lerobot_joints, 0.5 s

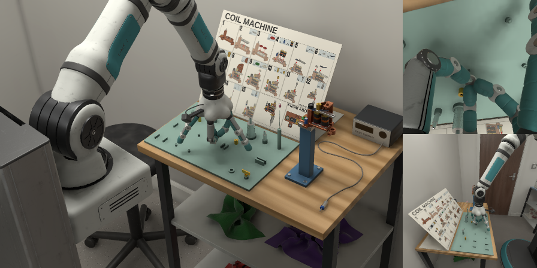R joints -15 54 96 0 30 -15, 591 147 43, 0 0 -100, 86 51 0, 10, tips 0 -13 132, 98 -32 141, 8 10 132, -7 10 132, -100 -33 140. Torso joints 789. Base. Camera -444 -944 1162, 54 60 -59, 71 -70 -6
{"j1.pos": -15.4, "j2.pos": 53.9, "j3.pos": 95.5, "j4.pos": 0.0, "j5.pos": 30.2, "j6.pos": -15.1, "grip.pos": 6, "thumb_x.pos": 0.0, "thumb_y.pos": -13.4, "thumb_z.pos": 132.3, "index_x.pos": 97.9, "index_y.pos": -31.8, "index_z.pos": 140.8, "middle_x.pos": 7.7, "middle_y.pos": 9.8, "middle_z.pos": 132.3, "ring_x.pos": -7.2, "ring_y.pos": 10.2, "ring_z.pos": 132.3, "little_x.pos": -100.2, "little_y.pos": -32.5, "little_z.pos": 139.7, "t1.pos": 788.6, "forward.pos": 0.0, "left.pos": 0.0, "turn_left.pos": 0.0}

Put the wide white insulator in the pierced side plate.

{"j1.pos": -4.2, "j2.pos": 42.5, "j3.pos": 99.4, "j4.pos": 0.2, "j5.pos": 37.5, "j6.pos": -11.8, "grip.pos": 0, "thumb_x.pos": 0.0, "thumb_y.pos": -8.4, "thumb_z.pos": 128.4, "index_x.pos": 90.8, "index_y.pos": -29.5, "index_z.pos": 145.1, "middle_x.pos": 4.5, "middle_y.pos": 5.9, "middle_z.pos": 128.5, "ring_x.pos": -4.3, "ring_y.pos": 6.1, "ring_z.pos": 128.5, "little_x.pos": -94.5, "little_y.pos": -30.9, "little_z.pos": 142.6, "t1.pos": 788.6, "forward.pos": -0.2, "left.pos": 0.1, "turn_left.pos": 0.0}
